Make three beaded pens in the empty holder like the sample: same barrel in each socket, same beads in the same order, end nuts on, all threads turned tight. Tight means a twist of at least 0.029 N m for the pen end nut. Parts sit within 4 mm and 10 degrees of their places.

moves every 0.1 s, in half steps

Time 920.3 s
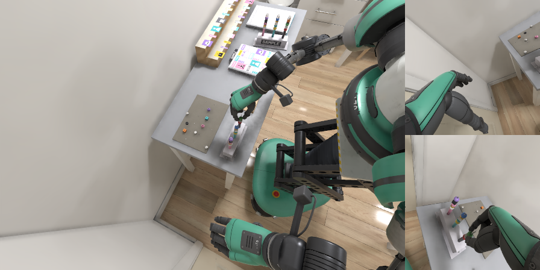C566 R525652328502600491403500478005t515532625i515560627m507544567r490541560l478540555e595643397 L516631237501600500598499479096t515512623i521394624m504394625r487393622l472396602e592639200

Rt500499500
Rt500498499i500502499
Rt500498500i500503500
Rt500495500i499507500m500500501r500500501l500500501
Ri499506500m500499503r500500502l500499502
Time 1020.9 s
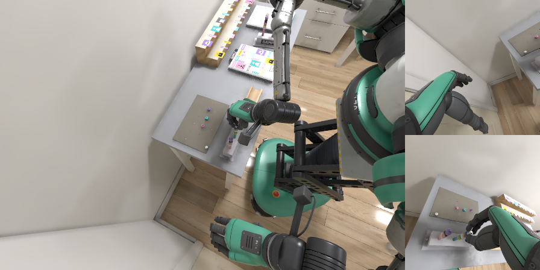C566 R520643316500600500430500571006t515537625i524557625m507558625r490542557l478541551e554570378 L515631237501600500598499479096t515512623i521394624m504394625r487393622l472396602e592639200

R502500501500418500500t500498500i500503500m500503500e525482564
R501500503500396500500t500498500i500503500m500503500e539476584
R502498501500384500500t500496500i500504500m500504500
R503498502500380500500t500496500m500502500r500499502l501500502e556496598
R502498501499380502500i500502500r500499504l501499505
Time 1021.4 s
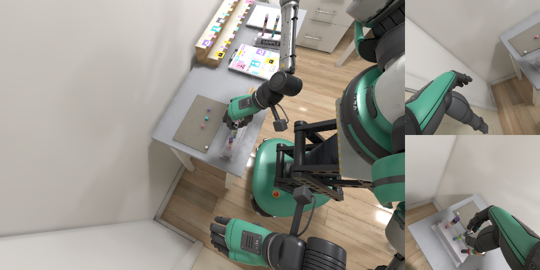C566 R520644317501600501400501492015t515533625i523562625m507563625r490542557l478540552e563567398 L516631237501600500598499479096t515512623i521394624m504394625r487393622l472396602e591639200

R501498503497384501500t500498500e552492566
R499500502497400501500r501497504
R497498501497418501500r500499505e521488519
R496498500497430501500l500500502
R496496500499430502500r500501503e499538513
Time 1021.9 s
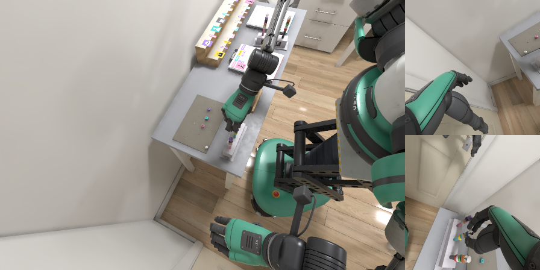C566 R521644317500600500439501421017t515531624i523562625m507563625r490540564l478539557e571566407 L515631237501600500598499479096t515512623i521394624m504394625r487393622l472396602e591639200

R497498501499426502500r500500502e492584518
R499500502500424500500r500500501l501500502e485608510
R499502502500414500500e479606492
R497500501500398500500
R498500499500386500500
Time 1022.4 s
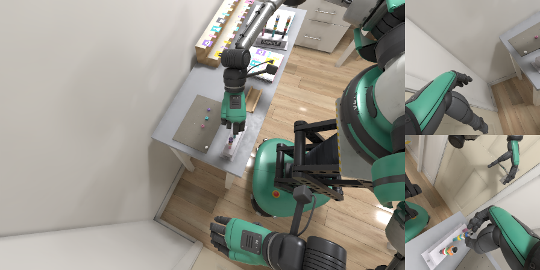C566 R520644318500600500507500400017t515531624i523562625m507563625r490540566l479539559e566588406 L515631237501600500598499479096t515512623i521394624m504394625r487393622l472396602e591639200

R499500497499380502500
R499500497499380502500e445510405
R498500499502380501500e448490395
R498498499503382502500t500505500i500495500m500495500e455478392
R498500499503382502500
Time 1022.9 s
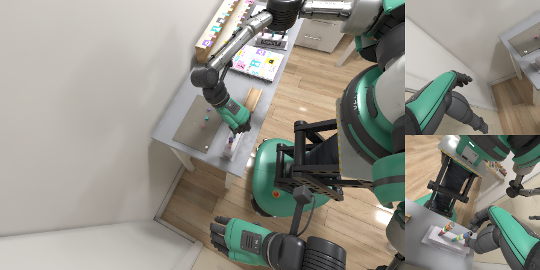C566 R520644317501600499590499456016t515532625i523562625m507562625r490540566l479539559e553590383 L515631237501600500598499479096t515512623i521394624m504394625r487393622l472396602e592639200

R498500499503392502500t500505500i500495500m500495500e477484410
R498500499503410502500t500505500i500495500m500495500e486472429
R499500502502440504500t500501500i500495500m500495500e492464455
R499498502502472504500t500502499i500499499m500500499
R499500502502506501500t500507497i499498498m500499498r500500499l500500499
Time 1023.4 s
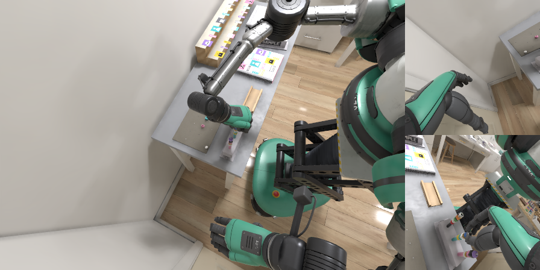C566 R520644317500600499598500520006t515535625i524556626m507556625r490540566l479539559e550585369 L516631237501600500598499479096t515512623i521394624m504394625r487393622l472396602e592639200

R499500502502538501500t501513496i499497498m499498498r500500497l500500497
R499500502500568500500t501511497l501500497
R501500503500594500500i499495499m499496499r500500497e514508571
R501500503500610500500t501507497m500495498r500500497l501501498
R501498503500618500500i499494498l500500498
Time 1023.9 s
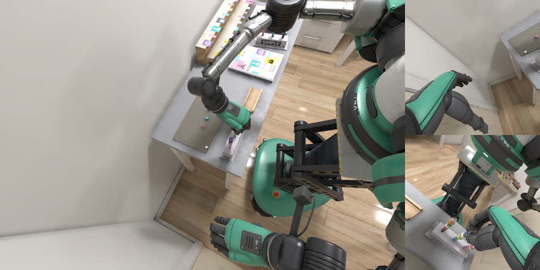C566 R520644317500600501591500459004t515538624i524557626m506557625r490540562l479540556e552587382 L515631237501600500598499479096t515512623i521394624m504394625r487393622l472396602e592639200

R502498501498618499500r500500497l500500498
R502498501497618501500t501508498i499495498m500497499r500500497l500500498e553492603
R502498501497618501500
R503498502497618501500i499497499r500501497l500501498e559460581
R504498500498610499500
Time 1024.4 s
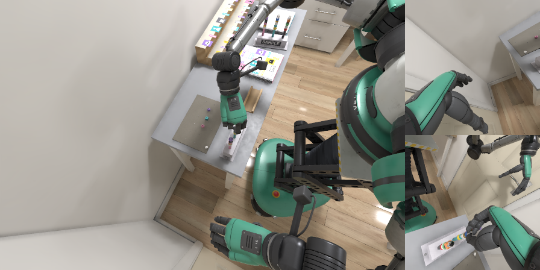C566 R520644317500600501512501401004t515537624i524556625m506556625r490540558l479540553e565584405 L516631237501600500598499479096t515512623i521394624m504394625r487393622l472396602e591639200

R503498499500596500500
R502500497499584502500i499496498r500501499l500501499
R501500498499576502500e515432498
R503500499498572499500
R503500499498572499500r500501499e500454481
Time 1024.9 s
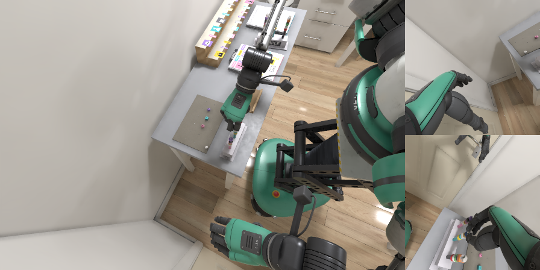C566 R520644317500600500441500419004t515538624i524556625m506556625r490541557l478542551e571569408 L516631237501600500598499479096t515512623i521394624m504394625r487393622l472396602e592639200

R503500499500576500500
R501498498500586500500
R499498497500598500500e465496454
R499500497500608500500
R499500497500614500500e448494416
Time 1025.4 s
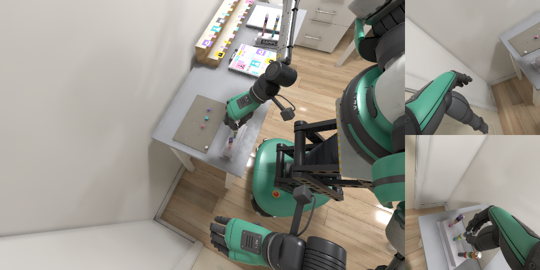C566 R520644317500600499401500484004t515538624i524556625m506556625r490542556l478542551e565565399 L515631237501600500598499479096t515512623i521394624m504394625r487393622l472396602e591639200

R498500499501618498500
R498498499503616499500
R501500498503600499500e462516415
R501500498501578498500
R503498499501546498500
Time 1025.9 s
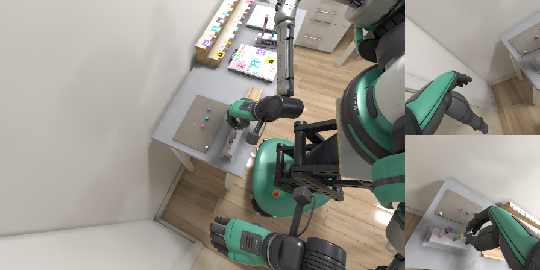C566 R520643316500600500426500567004t515538624i524556625m506557625r490542556l478542551e554568379 L515631237501600500598499479096t515512623i521394624m504394625r487393622l472396602e592639200

R502500501
R502500501500504500500
hold
hold
R500498500501504498500t501507498i499497499r499501500
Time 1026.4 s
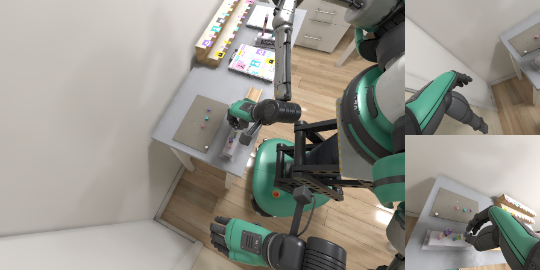C566 R520644317500600500432500573004t515538624i524556625m506557625r490542556l478542551e554569377 L516631237501600500598499479096t515512623i521394624m504394625r487393622l472396602e592639200

Rt500503499i500499499m500499499r500501500
R500500500500482500500t500499500i500501500m500501500r500499500
R500500500500452500500t500499500i500501500m500501500r500499500e514486536
R501500503500418500500t500498500i500502500m500502500
R502500501500394500500t500498500i500502500m500503500e538480585
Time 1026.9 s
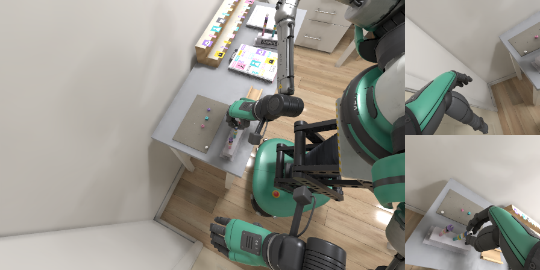C566 R520644316500600500414500551007t515536624i524558625m506558625r490542556l478542551e556567383 L516631237501600500598499479096t515512623i521394624m504394625r487393622l472396602e591639200

R503498502500384500500t500496500i500504500m500505500
R503498502499382502500m500503500e554498597
R501500503497380501500t500497500m500502500r500498503l500500503
R501500503498382499500r500499506l500499504e549490562
R499498502497400501500i500501500r500499505l501497504
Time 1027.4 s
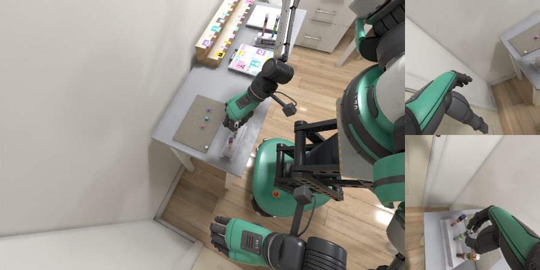C566 R521644317501600501412502452015t515532624i524562625m506562625r490540559l478541554e568565404 L516631237501600500598499479096t515512623i521394624m504394625r487393622l472396602e592639200

R497496501497420501500l501498504e520486517
R497498501499432502500r500500502l500500503
R496498500499432502500r500500502l500500503e498542515
R496496500499430502500r500500502e492580521
R499500502498426499500r500500502e486606515
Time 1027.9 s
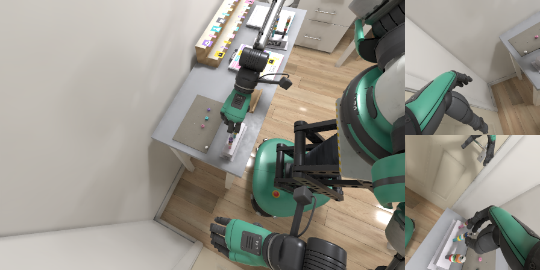C566 R520644317500600501459501409016t515531624i524562625m506562625r490540564l478539558e570571408 L516631237501600500598499479096t515512623i521394624m504394625r487393622l472396602e591639200

R499500502500418500500r500500502l501500501e480608498
R499502502500402500500r500500502
R498500499499388502500
R499500497499382502500
R499500497500380500500e444514406
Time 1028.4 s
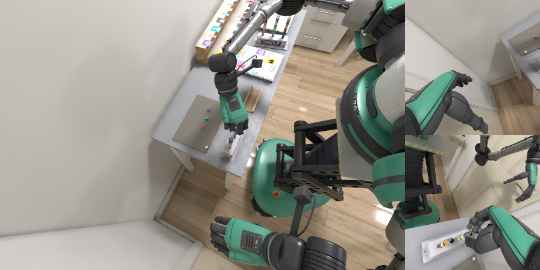C566 R520644317500600500543500410016t515531624i524562625m506562625r490540566l479539559e561591400 L515631237501600500598499479096t515512623i521394624m504394625r487393622l472396602e591639200

R498500499502380501500e446494396
R498502499503380502500t500504500i500497500m500496500e455482392
R498500499502382504500t500505500
R498498499503388502500m500496500e476482404
R498500499503408502500t500505500i500497500m500496500
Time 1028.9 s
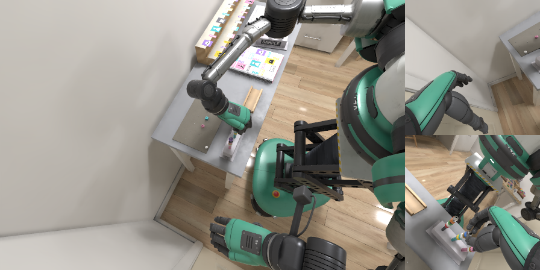C566 R520644317501600498600499490009t515535624i524560625m506559625r490540566l479539559e551589375 L515631237501600500598499479096t515512623i521394624m504394625r487393622l472396602e592639200

R498500499503434502500t500504500i500497500m500496500e492478451
R499500502503466502500t500505500i500497500m500496500
R499500502503498502500t500502499i499500500m500500499e500484496
R498500503502532501500t500506498i499499500m500499499r500500499l500500499e503490518
R498502503500562500500t501510496i499497499m500497498r500500497l500500497
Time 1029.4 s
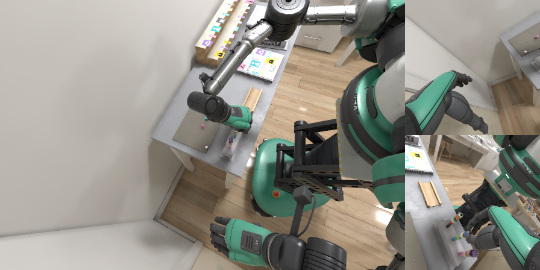C566 R520644317500600500599500511005t515538625i524559625m506557625r490540566l479539559e550585370 L516631237501600500598499479096t515512623i521394624m504394625r487393622l472396602e591639200

R501500503500590500500i499496498
R501500503500608500500i499495498m500495498r500500497
R501500503500616500500r500500497l501501498e531508600
R502500501498618499500l501501498
R502498501497618501500r500500497l501501498e549490601
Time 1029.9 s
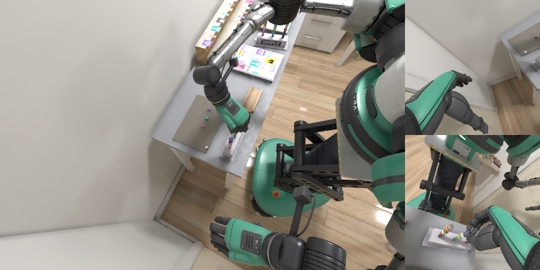C566 R520644317500600501570500429003t515539624i524559625m506556625r490540561l479540555e556587391 L515631237501600500598499479096t515512623i521394624m504394625r487393622l472396602e591639200

R502500501497618501500r500500497l500500498
R502500501499618502500e555462579
R504498500498612499500r500501497l500500498
R503498499497598501500
R503500499499584502500e526434515
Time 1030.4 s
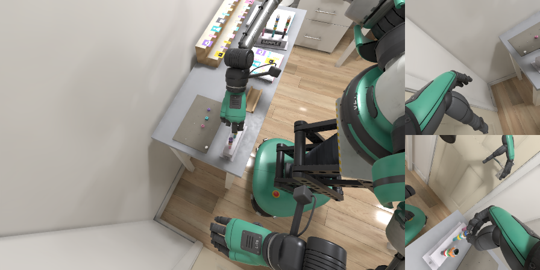C566 R520644317500600500480501402003t515539624i524559625m506555624r490541557l479540552e569578409 L516631237501600500598499479096t515512623i521394624m504394625r487393622l472396602e591639200

R503500499500576500500r499501499l500501499
R504500498498572499500e509452496
R504500498498572499500e500484493
R501500498500576500500r500502499l500501499
R501500498500586500500
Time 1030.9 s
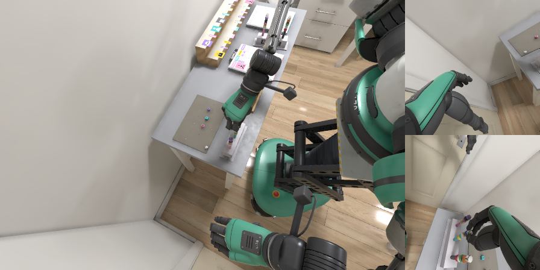C566 R521644317500600500425500434003t515539624i524559625m506555624r490542556l478542551e570569408 L516631237501600500598499479096t515512623i521394624m504394625r487393622l472396602e592639200

R499500497500596500500
R499500497500606500500e454500440
R498500499500614500500
R497500498502618501500e443498404
R498500499503618499500
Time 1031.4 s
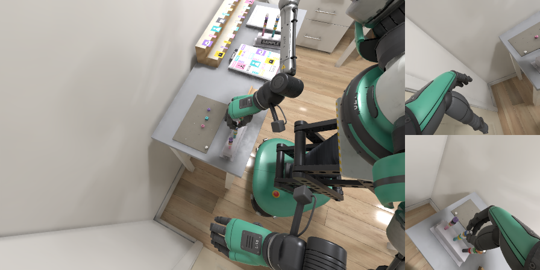C566 R520644317500600499402500520003t515539624i524559625m506555624r490543556l478542551e560569393 L516631237501600500598499479096t515512623i521394624m504394625r487393622l472396602e592639200

R499500497503604499500
R501500498501584498500e472516430
R502500501501552498500
R502498501501524498500
hold
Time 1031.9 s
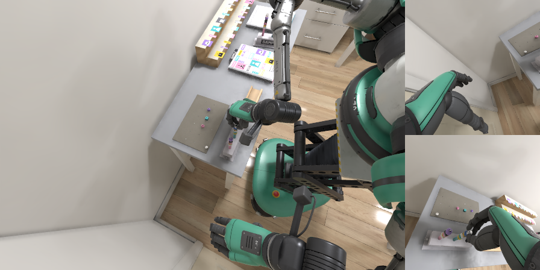C566 R520644317499600500432500573003t515539624i524559625m506555624r490543556l478542551e553572378 L515631237501600500598499479096t515512623i521394624m504394625r487393622l472396602e591639200

hold
R500500500500504500500t501507498m500497499
Rt500503499i500498499m500499499
R500500500500482500500t500499500i500501500m500501500
R502500501500450500500t500499500
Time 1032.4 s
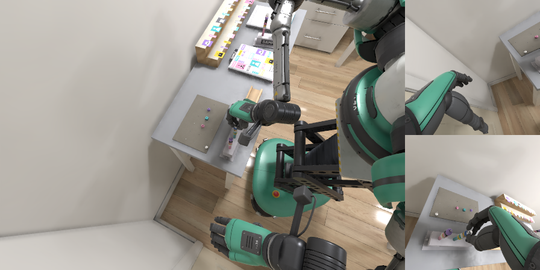C566 R520644316500600500430500572004t515538624i524559625m506556624r490543556l478542551e553572379 L515631237501600500598499479096t515512623i521394624m504394625r487393622l472396602e591639200

R501500503500418500500t500498500i500502500m500502500
R502500504500396500500t500498500i500502500m500503500e539480584
R502500504500384500500t500497500i500504500m500505500
R502498501500380500500t500497500
R502500501500380500500t500496500i500501500m500503500r500499502l500500502e555506588
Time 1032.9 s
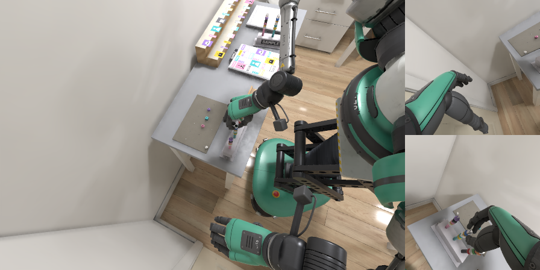C566 R520644317501600501400501492012t515535624i524564625m506560624r490543556l478542551e563569399 L516631237501600500598499479096t515512623i521394624m504394625r487393622l472396602e592639200

R502500501499384502500i500499500m500502501r500498506l501498505e550484557
R499498502497400501500r500499505l501497505
R497498501497418501500t500498500r500499503l500499504
R495498501498428499500r500498504l500500502
R496498500498428499500l500500502
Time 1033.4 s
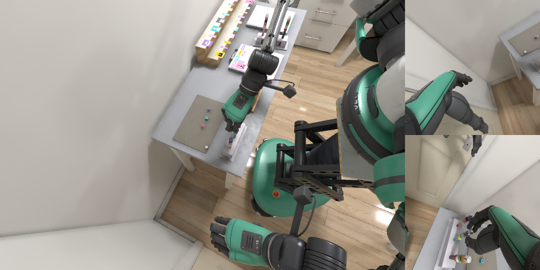C566 R521644317500600501440501420017t515531624i524563625m506562625r490541562l478540556e571568408 L516631237501600500598499479096t515512623i521394624m504394625r487393622l472396602e592639201

R496498500497426501500e494570515
R499498502499426502500r500500502l500500502e488598509
R501500503500418500500l500500501
R499498502500402500500r500501501
R499500497499390502500r500501501l501499501
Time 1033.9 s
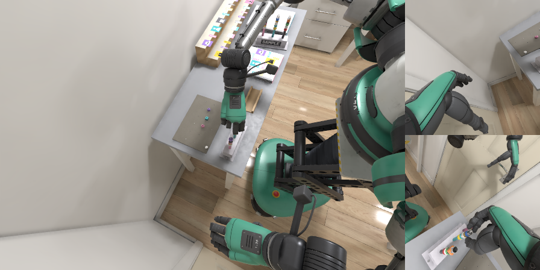C566 R520644318500600501506501400017t515531624i524563625m506562625r490540565l478540559e566586406 L516631237501600500598499479096t515512623i521394624m504394625r487393622l472396602e591639200

R498500496499384502500
R498502499502382501500e446516407
R498502499502380501500e447496394
R499500497502380501500t500504500i500496500m500495500e455484392
R499500497502380501500
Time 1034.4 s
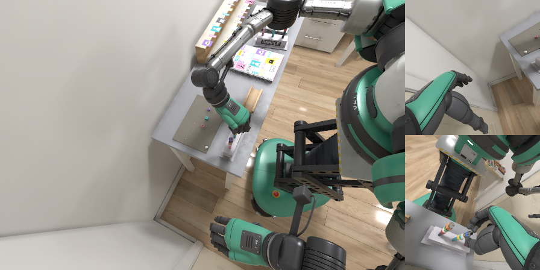C566 R520644317500600499589499454016t515531624i524562625m506562625r490540566l479539560e553590384 L515631237501600500598499479096t515512623i521394624m504394625r487393622l472396602e591639200

R500500500503390502500i500496500m500495500e477484410
R498498499503410502500t500504500i500495500m500495500
R499498502502438504500m500495500e491474453
R499502502503468502500t500504500i500495500m500495500
R499500502503502502500t500501499i499499499m500499499
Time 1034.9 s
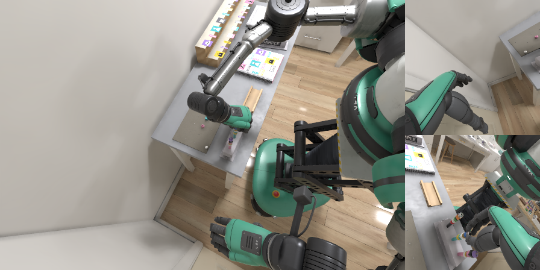C566 R520644317500600499598500520005t515535625i524556626m506554626r490540566l479539560e550586369 L516631237501600500598499479096t515512623i521394624m504394625r487393622l472396602e592639200

R499502502502534501500t501506498i499498499m500498498r500500499l500500499e504496521
R499502502500566500500t501511496i498497498m500497497r500500497l500500497
R501500503500592500500t501510497l501500497
R501500503498610499500i499495498r500500497
R501498503498618499500r500500497l501501498e534504604
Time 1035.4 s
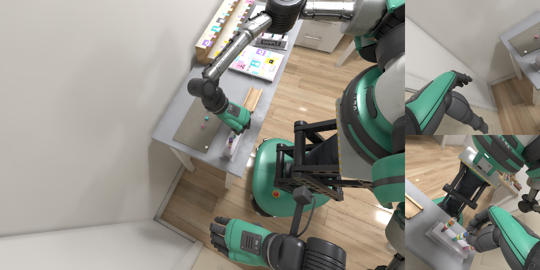C566 R520644317500600500592500461004t515537624i523556625m507554625r490540563l479539557e552587381 L515631237501600500598499479096t515512623i521394624m504394625r487393622l472396602e591639200

R501498503500618500500l500500498
R502498501500618500500r500500497l500500498e553486603
R502500501497618501500i499496499r500500497l500500498
R502498501497618501500e557462580
R504498500497610501500r500501497l500501498
